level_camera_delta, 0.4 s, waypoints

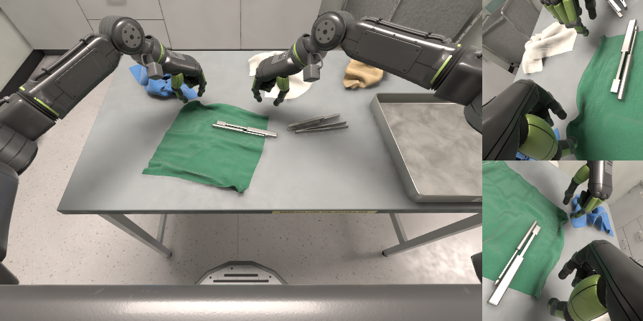R 72 443 466, 0 100 1, -95 -1 31, 17, tips 15 24 124, 15 70 126, 6 44 74, -10 40 66, -22 39 59. L -134 453 492, 0 100 0, -85 0 -53, 16, tips 15 -25 124, 15 -69 125, 7 -43 74, -10 -40 66, -21 -39 60. Base. Head 0 58. Camera 1326, 0 85 53, 100 0 0

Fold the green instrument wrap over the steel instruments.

R500501500500500500499t499499499i500500500m500500500r500500500l500500500 L474479498500500500499t500500500i500500500m500500500r500500500l501500500 B500500500
